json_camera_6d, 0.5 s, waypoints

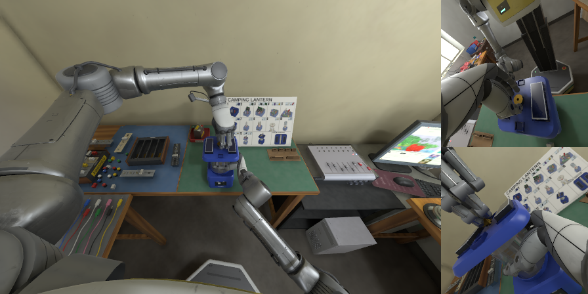R 0 48 674, -87 -15 47, 45 -64 62, 88, tips 10 -1 134, 25 103 136, 7 103 135, -11 104 131. L 2 -20 600, -2 68 73, -44 -66 61, 27, tips 15 -29 134, 26 -72 135, 7 -72 135, -11 -46 66. Base. Head 8 46. Camera 684, 0 -69 -72
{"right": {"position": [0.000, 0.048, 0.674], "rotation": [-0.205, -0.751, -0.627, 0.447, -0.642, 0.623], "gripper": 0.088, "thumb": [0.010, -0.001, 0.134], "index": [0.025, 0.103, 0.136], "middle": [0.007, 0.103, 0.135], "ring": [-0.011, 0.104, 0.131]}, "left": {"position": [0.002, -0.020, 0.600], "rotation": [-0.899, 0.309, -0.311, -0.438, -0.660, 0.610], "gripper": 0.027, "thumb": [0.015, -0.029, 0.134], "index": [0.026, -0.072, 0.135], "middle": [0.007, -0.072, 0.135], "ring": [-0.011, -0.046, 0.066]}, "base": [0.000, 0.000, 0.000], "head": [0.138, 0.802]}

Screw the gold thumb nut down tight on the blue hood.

{"right": {"position": [-0.001, 0.049, 0.674], "rotation": [-0.214, -0.750, -0.626, 0.444, -0.645, 0.622], "gripper": 0.073, "thumb": [0.008, 0.023, 0.134], "index": [0.025, 0.092, 0.137], "middle": [0.006, 0.096, 0.135], "ring": [-0.011, 0.099, 0.132]}, "left": {"position": [0.000, -0.020, 0.601], "rotation": [-0.051, 0.724, -0.688, -0.999, -0.042, 0.029], "gripper": 0.027, "thumb": [0.015, -0.029, 0.134], "index": [0.026, -0.072, 0.135], "middle": [0.007, -0.072, 0.135], "ring": [-0.011, -0.043, 0.070]}, "base": [0.000, 0.000, 0.000], "head": [0.135, 0.806]}
